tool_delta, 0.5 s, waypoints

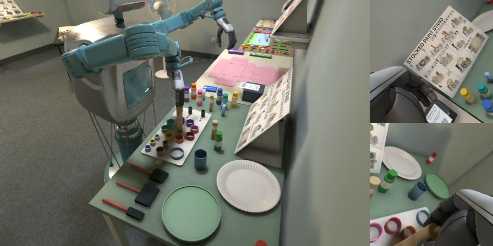R -29 482 784, 0 100 -1, 14 -1 -99, 20, tips 14 30 124, 21 65 125, 4 64 125. L 210 348 1135, 0 100 0, -72 0 69, 43, tips 15 -18 124, 21 -76 126, 4 -77 125. Base. Camera 1419, -1 61 79, 100 1 0

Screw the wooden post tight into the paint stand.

R500500500500500499485t502518494i499488496m501495498 L500500500t500500500i500500500m500500500
